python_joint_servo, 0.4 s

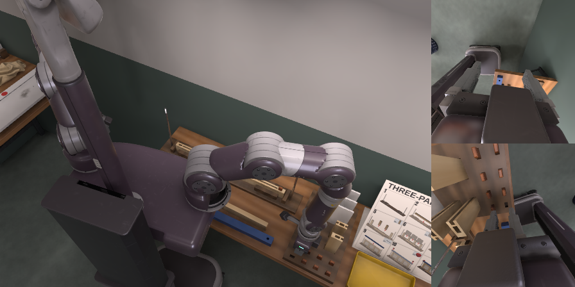R joints 77 62 21 102 -5 -5 28, 134 -492 107, 1 1 -100, -99 17 0, 26. L joints 41 28 45 105 1 3 38, 270 373 204, -1 -1 -100, 99 -17 -1, 94. Torso joints 899. Base. Camera -400 -393 1276, 58 22 -78, 34 -94 -2
right.servo_j([1.336, 1.076, 0.371, 1.780, -0.085, -0.081, 0.486])
right.gripper.move(0.026)
left.servo_j([0.722, 0.490, 0.780, 1.833, 0.014, 0.049, 0.668])
left.gripper.move(0.094)
torso.move(0.899)
base.move(0.000, 0.000, 0.000)

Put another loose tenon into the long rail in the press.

right.servo_j([1.391, 1.296, 0.175, 1.725, -0.005, -0.054, 0.353])
left.servo_j([0.723, 0.470, 0.811, 1.813, 0.010, 0.058, 0.670])
